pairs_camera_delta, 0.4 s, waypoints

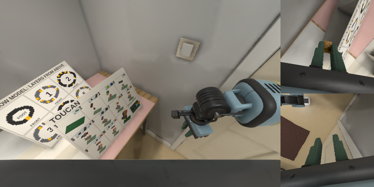R 205 167 442, -1 67 74, -17 -73 66, 24. L -611 -60 402, 5 38 92, 99 9 -9, 15. Base. Head 0 48. Camera 592, 0 -67 -74

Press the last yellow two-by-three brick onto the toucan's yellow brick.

R: position x=+1 y=+0 z=+2 rotation rx=+0.0 ry=+0.0 rz=+0.1 | L: position x=+2 y=-1 z=+1 rotation rx=-0.1 ry=-0.1 rz=+0.1 grip=-15 | base forward=-34 left=+13 turn_left=+6.9
